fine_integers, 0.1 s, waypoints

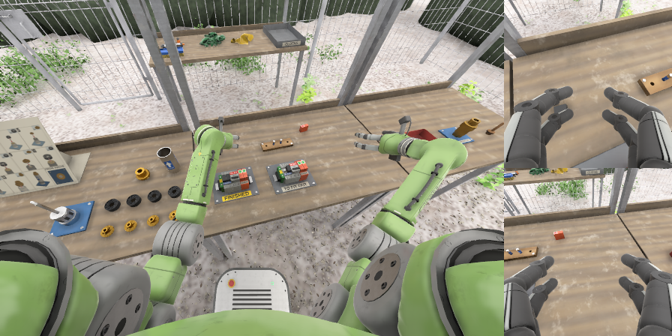R 594 -471 212, 82 7 -57, 9 -100 0, 93, tips 18 -55 147, 18 54 147, -18 54 147, -18 -55 146. L 673 113 115, 68 -9 -73, -12 -99 0, 43, tips 18 30 147, 18 -29 147, -18 -29 146, -18 30 147. Base. Head 0 54. Camera 106 -1 697, 58 0 -81, 0 -100 0
59353,-47070,21173,-27472,-1235,-14294,9333,1806,-5496,14697,1842,5438,14651,-1842,5429,14676,-1842,-5457,14633,67319,11346,11538,28734,-1735,11332,4275,1831,2958,14684,1842,-2918,14679,-1842,-2930,14645,-1842,2964,14669,0,0,0,-6,9496

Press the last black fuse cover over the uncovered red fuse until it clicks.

59373,-47133,21118,-27430,-1368,-14282,9318,1808,-5490,14700,1842,5465,14649,-1842,5491,14670,-1842,-5553,14708,69863,17320,8766,29493,1940,12114,4239,1830,2966,14682,1842,-2902,14688,-1842,-3007,14646,-1842,3063,14733,-10,9,4,-159,9505
